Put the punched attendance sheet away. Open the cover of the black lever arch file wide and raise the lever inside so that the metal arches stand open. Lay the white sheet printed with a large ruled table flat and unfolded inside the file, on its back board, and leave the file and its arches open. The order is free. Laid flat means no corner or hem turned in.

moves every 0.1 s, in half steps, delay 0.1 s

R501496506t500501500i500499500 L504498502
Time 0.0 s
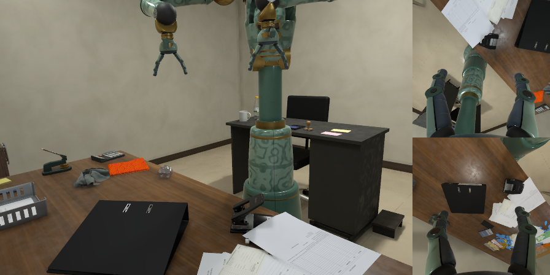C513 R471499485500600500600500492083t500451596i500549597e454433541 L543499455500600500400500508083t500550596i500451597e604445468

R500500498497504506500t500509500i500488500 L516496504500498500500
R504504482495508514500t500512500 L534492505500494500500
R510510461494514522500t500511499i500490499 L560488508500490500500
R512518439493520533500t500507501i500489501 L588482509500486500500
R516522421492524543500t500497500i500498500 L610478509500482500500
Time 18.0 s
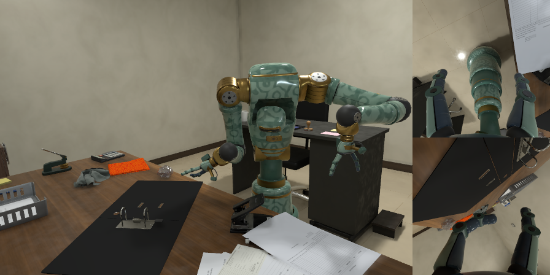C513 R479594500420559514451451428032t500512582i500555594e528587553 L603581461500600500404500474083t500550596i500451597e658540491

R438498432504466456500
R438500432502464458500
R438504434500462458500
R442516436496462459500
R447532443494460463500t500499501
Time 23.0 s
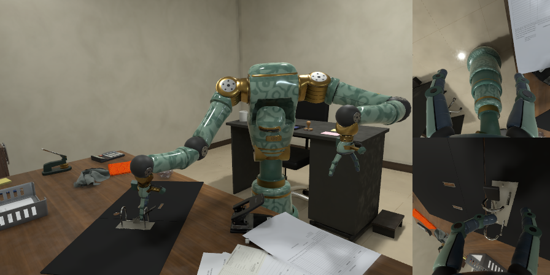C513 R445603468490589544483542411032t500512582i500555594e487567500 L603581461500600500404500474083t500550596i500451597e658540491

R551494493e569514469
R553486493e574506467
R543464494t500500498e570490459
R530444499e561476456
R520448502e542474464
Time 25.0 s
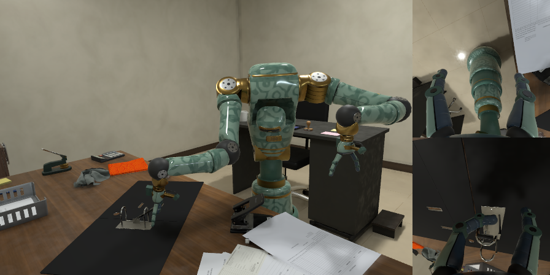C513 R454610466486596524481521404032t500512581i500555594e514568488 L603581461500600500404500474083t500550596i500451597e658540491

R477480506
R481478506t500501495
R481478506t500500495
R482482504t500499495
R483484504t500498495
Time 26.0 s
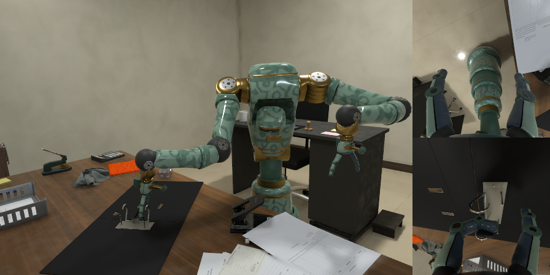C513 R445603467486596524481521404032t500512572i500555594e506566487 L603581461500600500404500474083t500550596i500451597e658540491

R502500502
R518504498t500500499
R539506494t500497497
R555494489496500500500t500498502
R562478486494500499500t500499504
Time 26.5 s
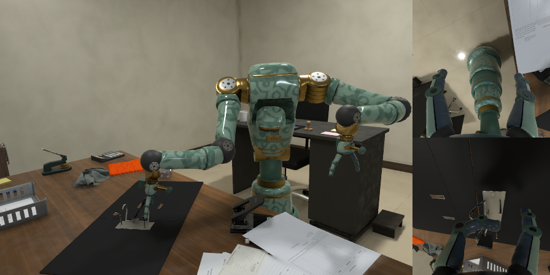C513 R451604466486596523481521404031t500513571i500555594e510567487 L603581461500600500404500474083t500550596i500451597e658540491

R556456479490500501500t500501505
R545440476486500503500t500500504e546480480
R530446481486500503500t500500503
R519460486490500503500
R509478493
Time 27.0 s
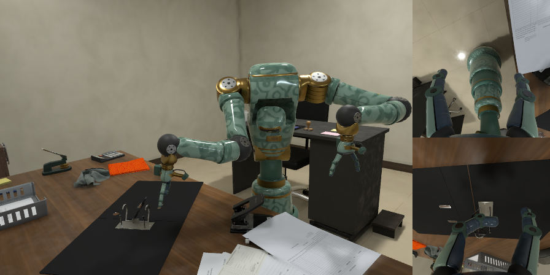C513 R463592460485598513481510402031t500513578i500555594e523564484 L603581461500600500404500474083t500550596i500451597e658540491

Rt500500501
Rt500500501
Rt500500501
Rt500500501
Rt500500501
Rt500500501
Rt500500501
Rt500500501
hold
Rt500500499
hold
R500500502498498500500
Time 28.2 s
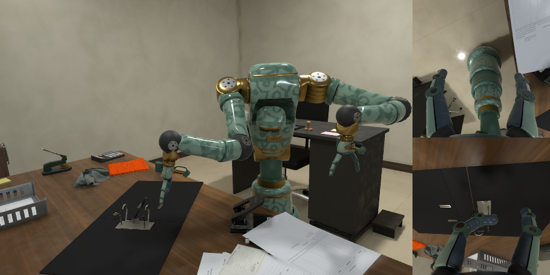C513 R464591459484598512481509402031t500513581i500555594e524563483 L603581461500600500404500474083t500550596i500451597e658540491

R501494492496492500500
R503486474494482499500
R504476454490470501500e490494495
R512466437486456503500e488496497
R522456422483442504500e488494495
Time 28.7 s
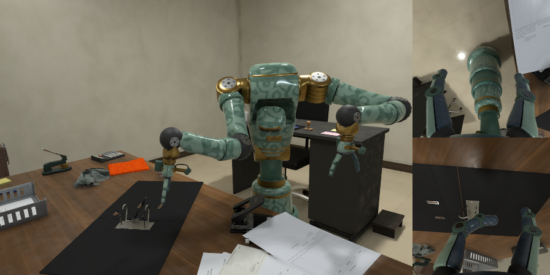C513 R465587451482598503498503400031t500513580i500555594e524563483 L603581461500600500404500474083t500550596i500451597e658540491

R535448409481428506500t500500501e487490493
R550444402483416508500e485488492
R568442402485406511500e483488490
R583444408487400513500t500500501e483488490
R593446415487400515500e477486492
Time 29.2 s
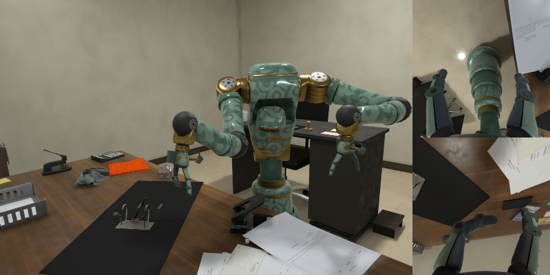C513 R479573425484595474569492428031t500513581i500555594e520560481 L603581461500600500404500474083t500550596i500451597e658540491

R594448425483410510500e469482491
R590454438480424504500t500500499e463482492
R589464454482436498500t500500498e456482496
R587480472490444495500e454480498
R583498490499446490500e454480498
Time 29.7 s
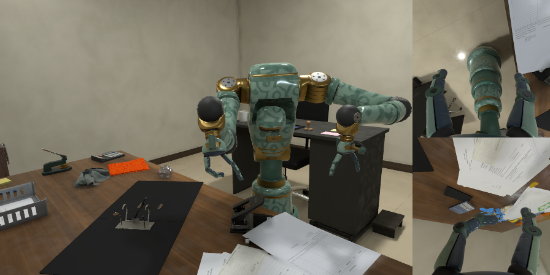C513 R505561407505589456600492495031t500513580i500555594e511556479 L603581461500600500404500474083t500550596i500451597e658540491

R576516507507450487500e456482500
R564530522515458485500e458482502
R551540535524466484500e459480504
R536548544528472483500e461482506
R524548547530478481500t500500501e465484507
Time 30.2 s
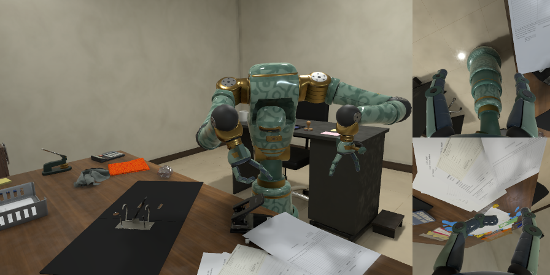C513 R523569411532592475592477532031t500513580i500555594e499552480 L603581461500600500404500474083t500550596i500451597e658540491

R511546549532486481500e467484507
R503540549532492483500t500500501e471486507
R498534546530498485500t500500501e475488508
R494530540527502487500e481490506
R491522533521502488500e485492505
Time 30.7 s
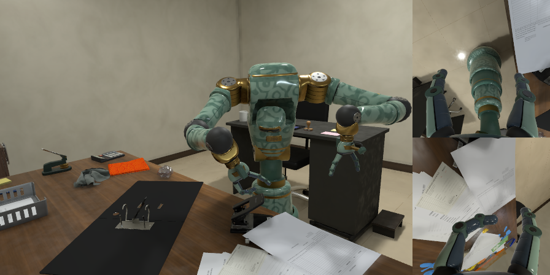C513 R524581424547588505584454529031t500513581i500555594e490548483 L603581461500600500404500474083t500550596i500451597e658540491

R492516525517502492500t500500499e490494503
R494510520513504493500e494496501
R495504512e498498500
Rt500500499e502498498
hold
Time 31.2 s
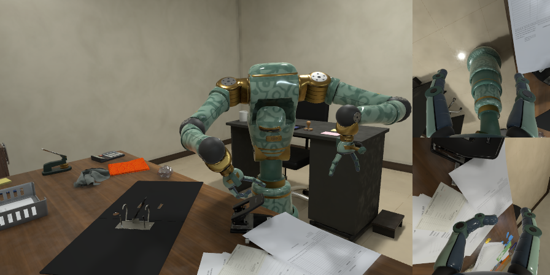C513 R523584429553584514581446521031t500513580i500555594e486547485 L603581461500600500404500474083t500550596i500451597e658540491

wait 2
Rt500500501
R502498504
R502496504
Rt500500501
hold
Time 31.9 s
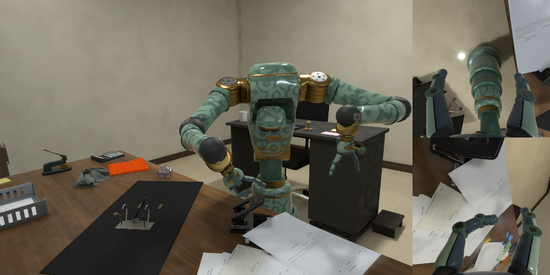C513 R523584429553584513581446521031t500513581i500555594e486547485 L603581461500600500404500474083t500550596i500451597e658540491

Rt500499501
hold
R500508502t500475514i500482503
R502522502t500472515
R502534504i500485501
R500538504t500472503i500488500
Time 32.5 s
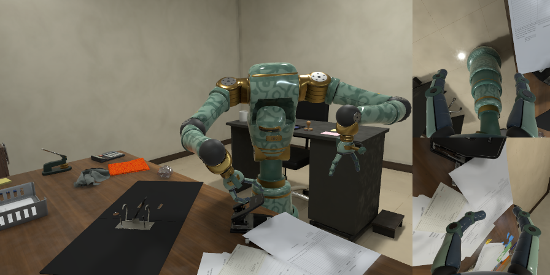C513 R523586429553584514581446521037t500494594i500542597e486548485 L603581461500600500404500474083t500550596i500451597e658540491

R500540502t500481500i500488500
R500540502t500494499i500488500
R500542504t500507499i500488500
R500542504502500500500t500511500i500488500
R502538502t500505499i500494499
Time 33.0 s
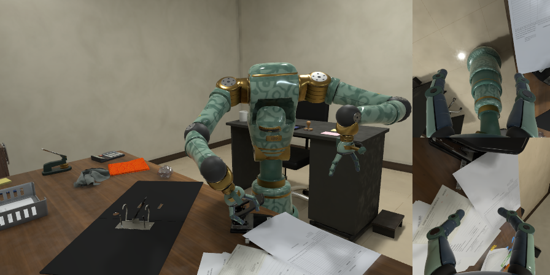C513 R523598429553584514581446521039t500475597i500525597e490552485 L603581461500600500404500474083t500550596i500451597e658540491

R500532502t500516495i500477492
R500522504t500505499i500494499
Rt500517494i500478490
Rt500496502i500507503
hold
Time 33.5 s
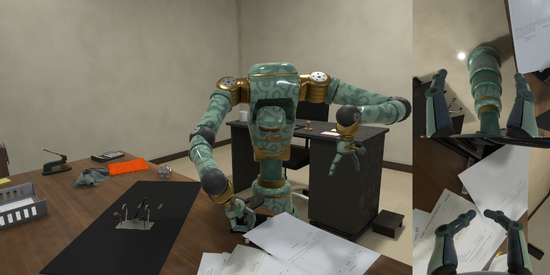C513 R523605429553584514581446521005t500490594i500506593e493554484 L603581461500600500404500474083t500550596i500451597e658540491

hold
Rt500495501i500508502
hold
hold
hold
